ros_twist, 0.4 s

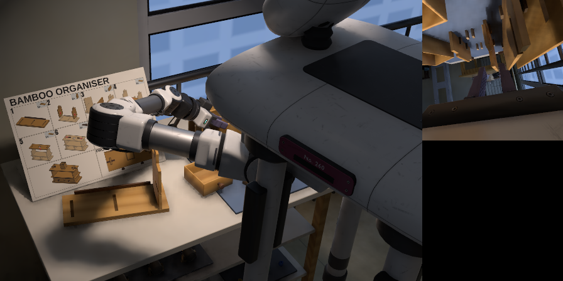R 670 -258 133, -16 -80 -58, 98 -20 0, 26. Base. Camera -370 738 1081, 60 -55 -58, -66 -75 3

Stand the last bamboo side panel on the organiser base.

twist: {linear: {x: -0.004, y: -0.026, z: -0.019}, angular: {x: -0.01, y: 0.01, z: 0.00}}
gripper: {position: 0.026}
cmd_vel: {linear: {x: 0.000, y: 0.000}, angular: {z: 0.000}}
